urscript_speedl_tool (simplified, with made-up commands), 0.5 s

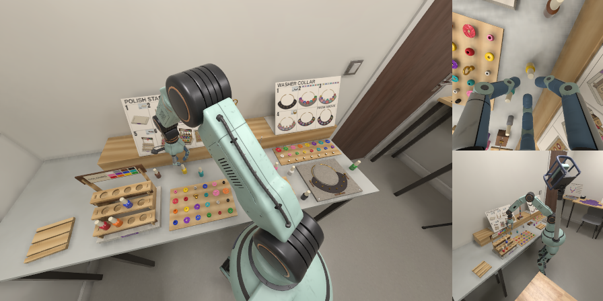R -243 626 482, -1 100 0, 2 0 100, 29, tips 0 -23 146, 20 11 146, -19 11 146. Base. Head -43 49. Camera 1557, 0 75 66, 100 0 0

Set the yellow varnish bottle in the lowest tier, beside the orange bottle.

speedl(in_tool([0.000, 0.008, 0.037, 0.00, 0.00, 0.00]), a=5)
rq_move(202)
set_thumb([0.000, 0.000, 0.000])
set_index([0.000, 0.000, 0.000])
set_middle([0.000, 0.000, 0.000])
set_base([0.000, 0.000, 0.000])
set_head([0.00, 0.00])
